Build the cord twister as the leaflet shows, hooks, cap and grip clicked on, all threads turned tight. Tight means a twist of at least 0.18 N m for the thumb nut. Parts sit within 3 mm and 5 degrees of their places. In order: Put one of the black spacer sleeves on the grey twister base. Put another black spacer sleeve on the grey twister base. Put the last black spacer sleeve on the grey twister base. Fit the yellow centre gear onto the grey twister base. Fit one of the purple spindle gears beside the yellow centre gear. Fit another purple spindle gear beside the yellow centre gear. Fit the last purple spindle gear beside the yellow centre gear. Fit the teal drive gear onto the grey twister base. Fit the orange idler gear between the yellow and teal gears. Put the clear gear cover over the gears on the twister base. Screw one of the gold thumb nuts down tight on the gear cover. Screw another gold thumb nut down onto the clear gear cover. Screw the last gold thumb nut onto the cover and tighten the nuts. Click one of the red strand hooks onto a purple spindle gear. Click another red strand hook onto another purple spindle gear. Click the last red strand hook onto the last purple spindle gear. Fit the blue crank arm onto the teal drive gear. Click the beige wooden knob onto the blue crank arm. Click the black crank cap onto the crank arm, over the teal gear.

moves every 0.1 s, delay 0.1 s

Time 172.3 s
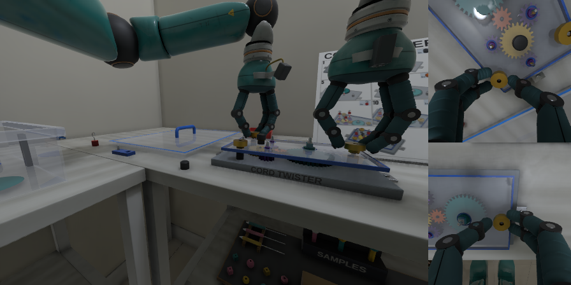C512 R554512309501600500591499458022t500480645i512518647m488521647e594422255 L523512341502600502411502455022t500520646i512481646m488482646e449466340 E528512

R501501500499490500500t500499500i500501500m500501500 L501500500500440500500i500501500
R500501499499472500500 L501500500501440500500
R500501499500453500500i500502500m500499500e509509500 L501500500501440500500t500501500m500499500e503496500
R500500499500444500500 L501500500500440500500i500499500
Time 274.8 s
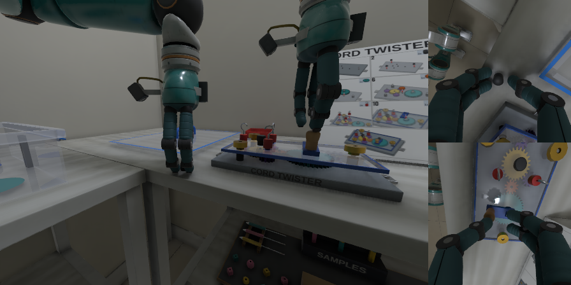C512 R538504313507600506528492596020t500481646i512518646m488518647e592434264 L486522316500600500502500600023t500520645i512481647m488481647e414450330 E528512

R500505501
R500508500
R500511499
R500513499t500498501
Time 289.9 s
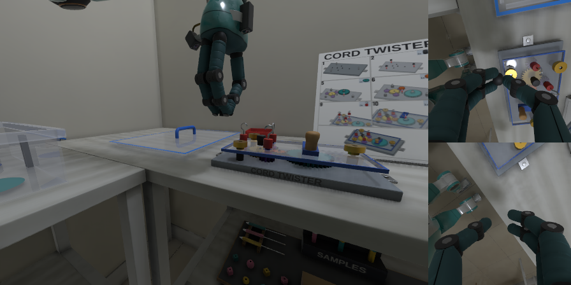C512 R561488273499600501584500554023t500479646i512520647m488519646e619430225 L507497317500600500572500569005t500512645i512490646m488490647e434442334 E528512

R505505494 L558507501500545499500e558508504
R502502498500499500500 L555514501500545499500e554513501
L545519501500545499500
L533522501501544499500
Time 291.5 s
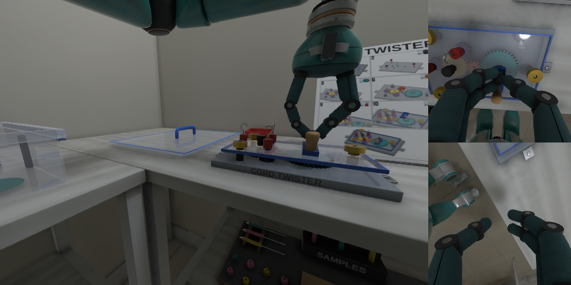C512 R564490270500600500580500560023t500479646i512520647m488519646e621432221 L542508316497600499588502453005t500512645i512490646m488490647e471452335 E528512

L500504500
L500505500
L500505500
L500504500
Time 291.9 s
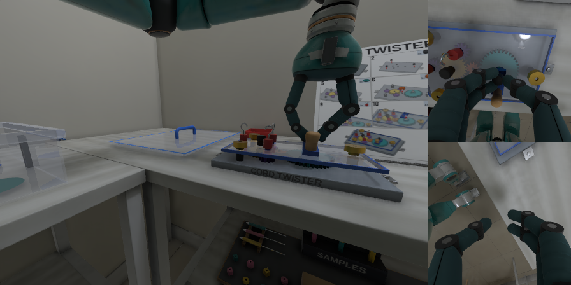C512 R564490270500600500580500560023t500479646i512520647m488519646e621432221 L542510316497600499588502453005t500512645i512490646m488490647e471453335 E528512

hold
hold
hold
Lt500494498i500504499m500505498
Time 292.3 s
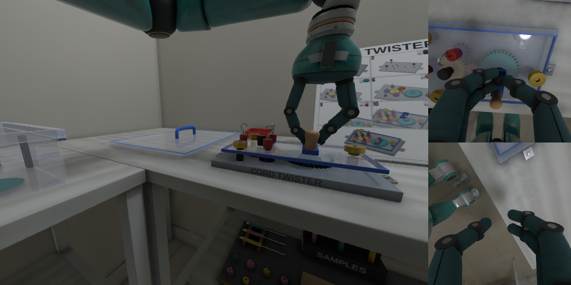C512 R564490270500600500580500560023t500479646i512520647m488519646e621432221 L542510316497600499588502453005t500512645i512491646m488490647e471454335 E528512

Lt500498499i500501499m500502499
L500502500t500501500i500499500m500499500
Lt500502500i500498500m500498500
Lt500503500i500497500m500497500
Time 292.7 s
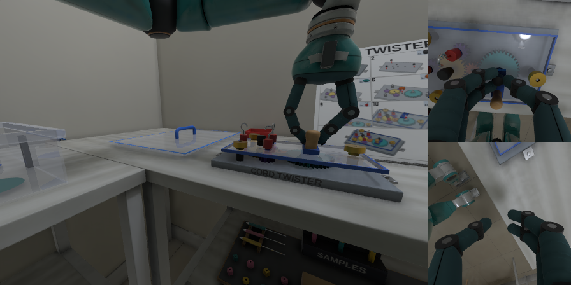C512 R564490270500600500580500560023t500479646i512520647m488519646e621432221 L542510316497600499588502453007t500513645i512490646m488489647e471454335 E528512

Lt500503500i500496500m500496500
hold
Lt500501500i500496501m500496501
Li500496501
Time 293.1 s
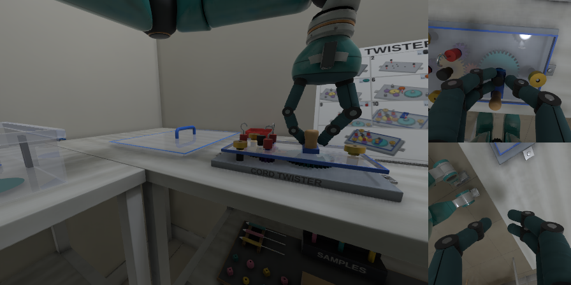C512 R564490270500600500580500560023t500479646i512520647m488519646e621432221 L542511316497600499588502453013t500517645i512487646m488486646e472454335 E528512

L500500500
L500499500
hold
L500498500
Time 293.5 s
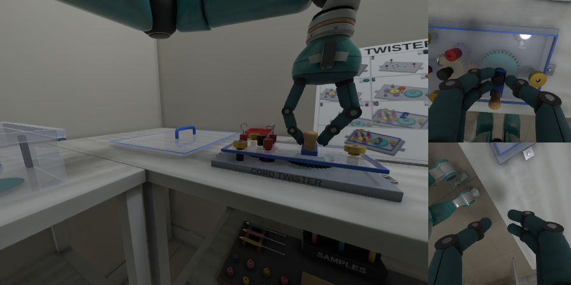C512 R564490270500600500580500560023t500479646i512520647m488519646e621432221 L542510316497600499588503453015t500517645i512484646m488484647e472454335 E528512

L499493500
L498489501
L494490504t500501500
L489494506
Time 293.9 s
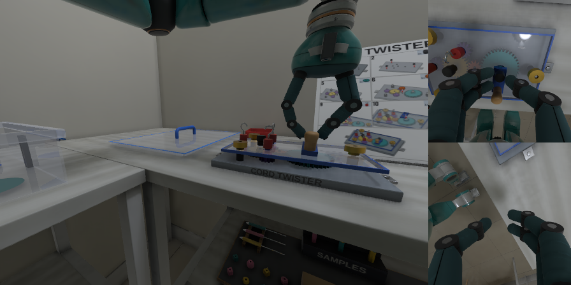C512 R564490270500600500580500560023t500479646i512520647m488519646e621432221 L541507316497600499588502453016t500517645i512484647m488484647e471452335 E528512

L488497506
L490500505
L494502503
L498503502
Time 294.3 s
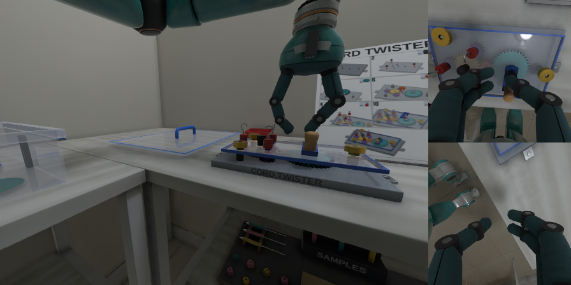C512 R564490270500600500580500560023t500479646i512520647m488519646e621432221 L537506319497600499588502453016t500517645i512484647m488484647e466452336 E528512

L500505501
L500508500
L499511500
L499514501t500501502e501502500
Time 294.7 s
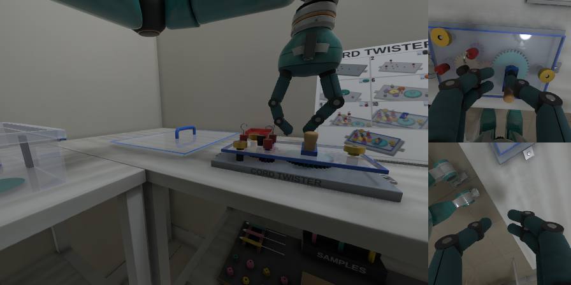C512 R564490270500600500580500560023t500479646i512520647m488519646e621432221 L537507319498600499588501453015t500516644i512484647m488484647e466452337 E528512

L498516501t500503502
L497517502t500505503
L498517501t500506504
L500517500t500508505
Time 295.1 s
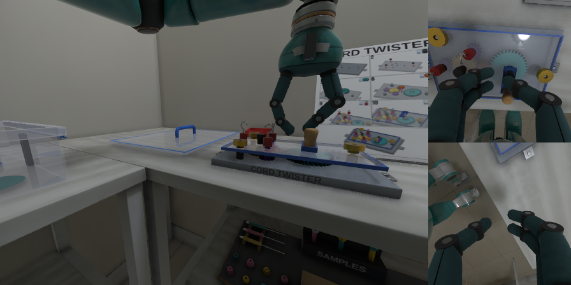C512 R564489270500600501580500560023t500479646i512520647m488519646e621432221 L538507319500600499588500453012t500512642i512484647m488484647e465451337 E528512

L502517500t500509506
L502517500t500512507
L500516500t500515507
Lt500518508
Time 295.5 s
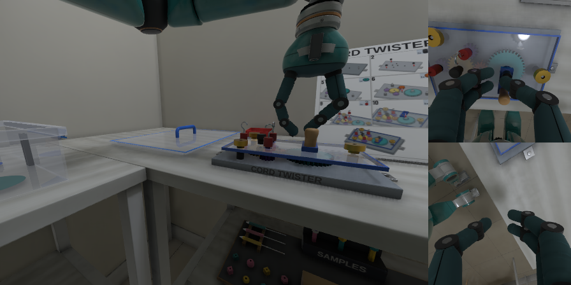C512 R564489270500600500580500560023t500479646i512520647m488519646e621432221 L539507318499600499588500453007t500508641i512484647m488484647e467451336 E528512

Lt500520508
Lt500522509
L498515501t500524509
L497513502t500525508
L496509502t500526508
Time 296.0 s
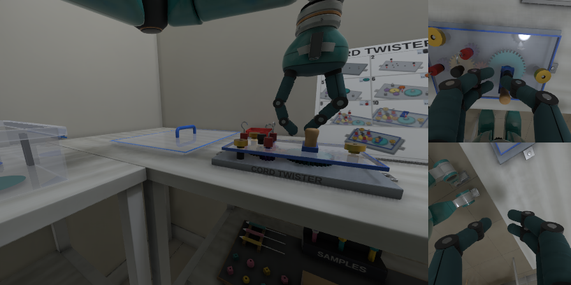C512 R564489270500600500580500560023t500479646i512520647m488519646e621432221 L539507318499600499588501453009t500510643i512484647m488484647e467451336 E528512

L495506503t500526507
L496504502t500524506
L498502501
L501501499t500517503
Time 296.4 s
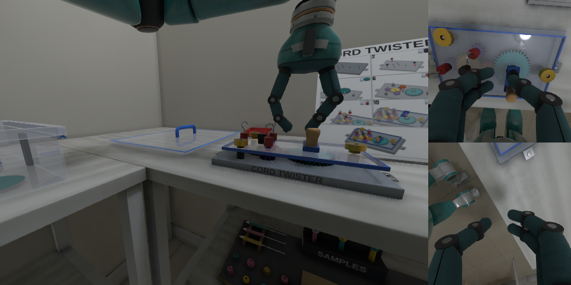C512 R564489270500600500580500560023t500479646i512520647m488519646e621432221 L537505319498600499588502453022t500522648i512484647m488484647e465450336 E528512

L507501496t500511501
L512500494t500494498
L512501494t500484496
L510503495t500484496
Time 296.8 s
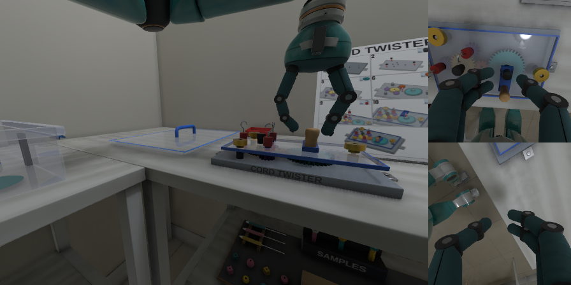C512 R564489270500600500580500560023t500479646i512520647m488519646e621432221 L540505317497600499588502453031t500532649i512484647m488484647e468450336 E528512

L506506497t500489497
L503508499
L500509500
L500507500
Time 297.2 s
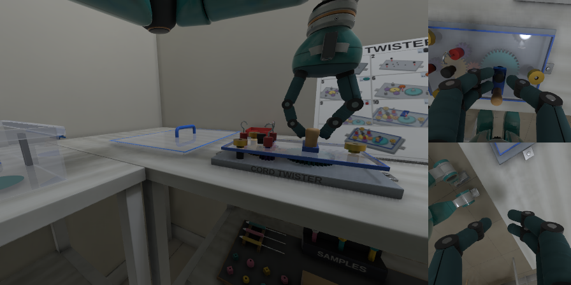C512 R564489270500600500580500560023t500479646i512520647m488519646e621432221 L542508316497600499588503453017t500518645i512484647m488484647e471451335 E528512

L500504500
hold
hold
Lt500496500i500504500m500505499
Lt500495500i500505500m500506499
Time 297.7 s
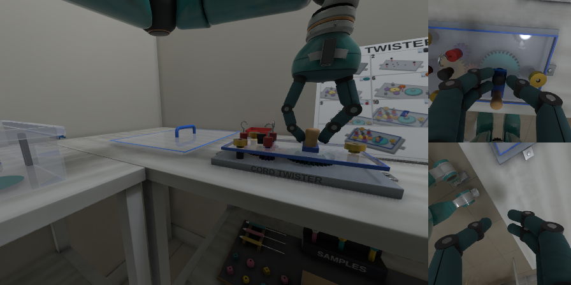C512 R564489270500600500580500560023t500479646i512520647m488519646e621432221 L542510316497600499588503453016t500517645i512484647m488484647e471452335 E528512

Li500505500m500506500
Lt500495500i500505500m500505500
Lt500500499i500500499m500505500
Lt500497499i500502499m500501499
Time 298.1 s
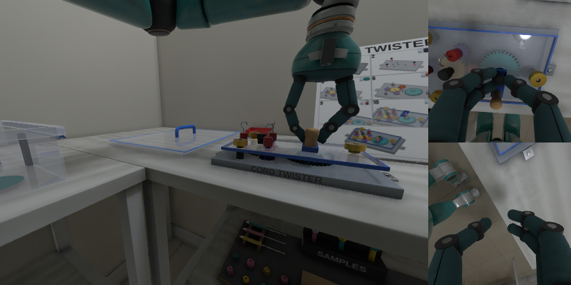C512 R564489270500600500580500560023t500479646i512520647m488519646e621432221 L542509316497600499588503453009t500514646i512488647m488489647e471452335 E528512

hold
L500499500t500496499i500502500
L500497500m500501499
L500496500
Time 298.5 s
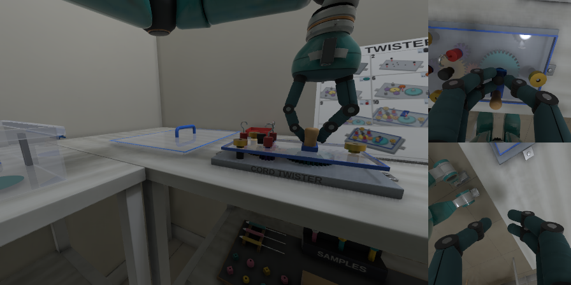C512 R564489270500600500580500560023t500479646i512520647m488519646e621432221 L542509316497600499588503453008t500513646i512488647m488488647e471452335 E528512

L500496500
L500497500
hold
hold
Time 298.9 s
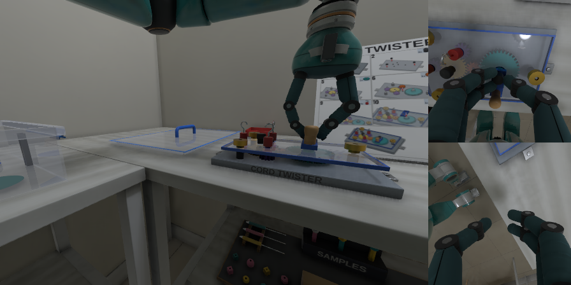C512 R564489270500600500580500560023t500479646i512520647m488519646e621432221 L542508316497600499588502453008t500514646i512488647m488488646e471452335 E528512

hold
L500500500500498500500t500495498i500504499m500505499
L500502500500496500500t500493497i500505498m500506498
L500503500500496500500
L500503500500496500500
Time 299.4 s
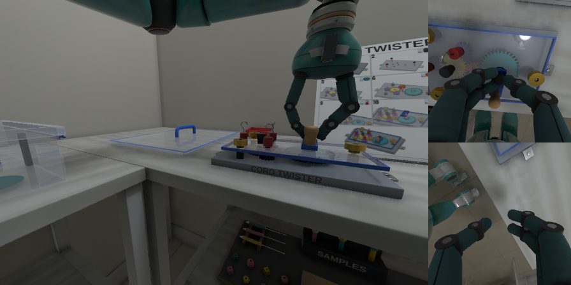C512 R564489270500600500580500560023t500479646i512520647m488519646e621432221 L542509316497600499590502456006t500513645i512489647m488489646e471452335 E528512

hold
hold
hold
Lt500497499i500502499m500503499
L500501500t500499500i500501500m500501500
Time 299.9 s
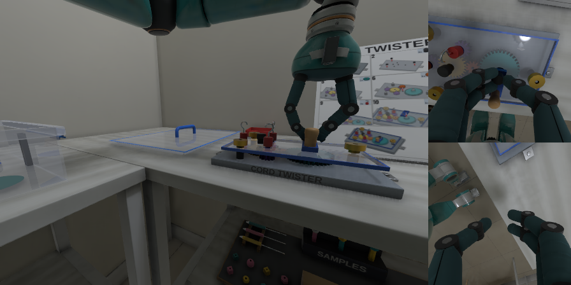C512 R564489270500600500580500560023t500479646i512520647m488519646e621432221 L542509316497600499591502459006t500513645i512490646m488490646e471452335 E528512

Lt500502500i500498500m500498500
L499499500t500503500i500497500m500497500
Lt500504500i500496500m500496500
L500498500t500504500i500494500m500494500
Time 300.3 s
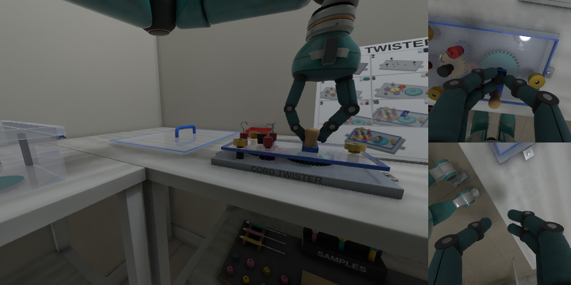C512 R564489270500600500580500560023t500479646i512520647m488519646e621432221 L542509316497600499591502458010t500515646i512488647m488488646e471452335 E528512

L500493500
L500487500
L498477501
L495469501
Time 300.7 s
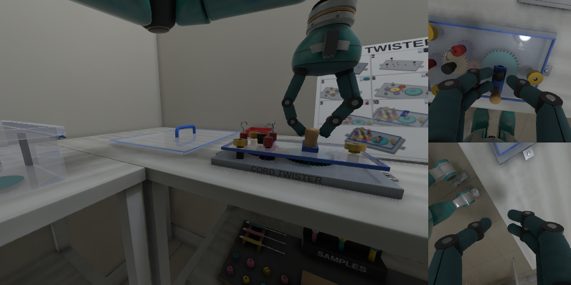C512 R564489270500600500580500560023t500479646i512520647m488519646e621432221 L542506316497600499591502458019t500519646i512483647m488483646e471451335 E528512

L492464502500500499500
L488466503e487481498
L480472505500500499500
L473481506
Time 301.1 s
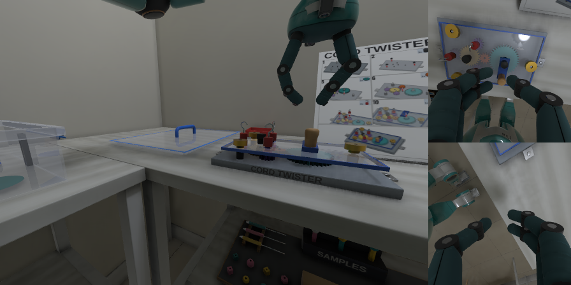C512 R564489270500600500580500560023t500479646i512520647m488519646e621432221 L538492317498600499591502458020t500519646i512482647m488482646e467444334 E528512

L468491507
L467498507500500499500
L473504506
L482507504
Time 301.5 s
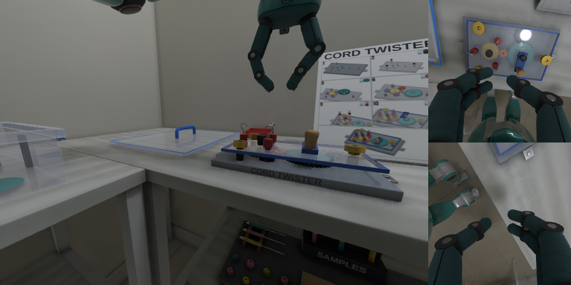C512 R564490270500600500580500560023t500479646i512520647m488519646e621432221 L526488320499600500591500458020t500519646i512482647m488482646e454443335 E528512

L492505502
hold
hold
hold
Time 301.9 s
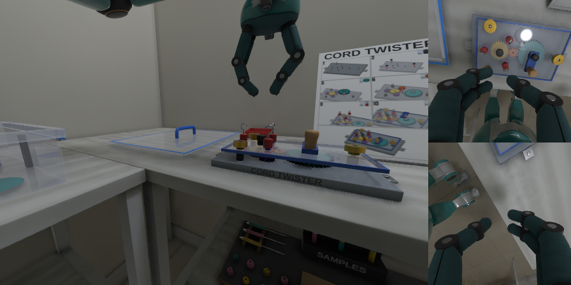C512 R564490270500600500580500560023t500479646i512520647m488519646e621432221 L521490321500600500591500458020t500519646i512482647m488482646e449444336 E528512

hold
hold
hold
hold
